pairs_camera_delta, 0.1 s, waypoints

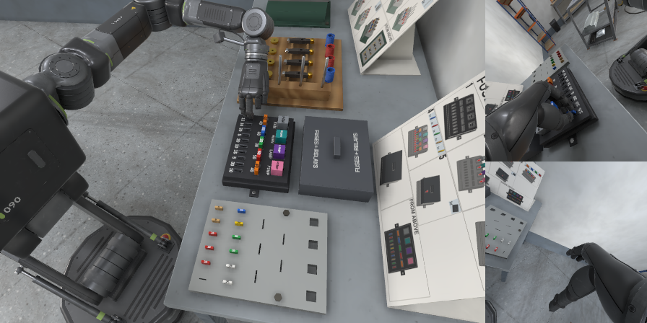R -262 184 299, 6 59 81, 90 32 -30, 96, tips 15 -12 123, 21 106 124, 4 106 125, -13 107 122, -28 104 102. L 18 -140 847, 6 65 76, 18 -76 63, 0, tips 15 -39 124, 24 -53 125, 6 -54 125, -10 -43 56, -22 -42 51. Base. Camera 655, -6 -59 -81

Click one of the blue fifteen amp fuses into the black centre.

R: position x=+0 y=+1 z=+0 rotation rx=+0.0 ry=+0.0 rz=+0.0 | L: position x=+0 y=+6 z=+5 rotation rx=-0.1 ry=-2.4 rz=-2.9 grip=+1 thumb thumb_x=+1 thumb_y=-13 thumb_z=-5 index index_x=-2 index_y=+6 index_z=-3 middle middle_x=-1 middle_y=+6 middle_z=-3 ring ring_x=+0 ring_y=+0 ring_z=+0 little little_x=+1 little_y=+1 little_z=+1 | base forward=+0 left=+0 turn_left=+0.0
